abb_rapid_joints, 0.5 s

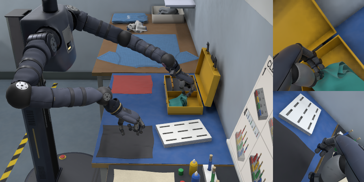R joints 8 81 -29 119 52 -43 33, 457 -365 123, 1 0 -100, 98 19 1, 46, tips 15 16 124, 24 78 125, 6 77 125, -10 40 66, -22 39 60. L joints 65 9 -75 51 35 -58 55, 718 62 75, 0 0 -100, -100 -6 0, 0, tips 13 -41 124, 23 -55 123, 6 -54 126, -10 -43 56, -22 -42 51. Torso joints 734. Base. Camera 583 -1496 946, -8 87 -48, 100 8 -1
T_ROB_R: MoveAbsJ [8.2,81.4,-29.2,118.5,52.1,-42.7,33.0], vmax, fine, tool0;
T_ROB_R: g_MoveTo 46.1;
T_ROB_R: Set_thumb [14.8,16.3,124.3];
T_ROB_R: Set_index [23.7,77.7,125.0];
T_ROB_R: Set_middle [6.2,77.1,125.1];
T_ROB_R: Set_ring [-9.9,40.4,66.2];
T_ROB_R: Set_little [-21.7,39.1,59.7];
T_ROB_L: MoveAbsJ [65.0,9.0,-75.3,51.5,34.6,-58.1,54.7], vmax, fine, tool0;
T_ROB_L: g_MoveTo 0.0;
T_ROB_L: Set_thumb [13.5,-41.1,123.5];
T_ROB_L: Set_index [22.8,-54.8,123.1];
T_ROB_L: Set_middle [6.0,-53.9,126.4];
T_ROB_L: Set_ring [-10.3,-43.1,55.9];
T_ROB_L: Set_little [-22.0,-41.9,50.8];
Set_torso [734.0];
Set_base [0.0,0.0,0.0];

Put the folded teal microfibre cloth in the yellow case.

T_ROB_R: MoveAbsJ [8.2,81.3,-29.2,118.5,52.2,-42.7,32.9], vmax, fine, tool0;
T_ROB_R: g_MoveTo 46.4;
T_ROB_R: Set_thumb [14.9,15.9,124.3];
T_ROB_R: Set_index [23.7,77.7,124.9];
T_ROB_R: Set_middle [6.1,77.2,125.0];
T_ROB_R: Set_little [-21.6,39.1,59.8];
T_ROB_L: MoveAbsJ [64.8,2.8,-74.5,36.4,36.0,-50.1,49.1], vmax, fine, tool0;
T_ROB_L: Set_thumb [18.7,-69.6,109.2];
T_ROB_L: Set_index [21.1,-47.1,119.4];
T_ROB_L: Set_middle [4.8,-36.1,116.5];
T_ROB_L: Set_ring [-10.8,-43.5,55.4];
T_ROB_L: Set_little [-21.6,-41.8,50.7];
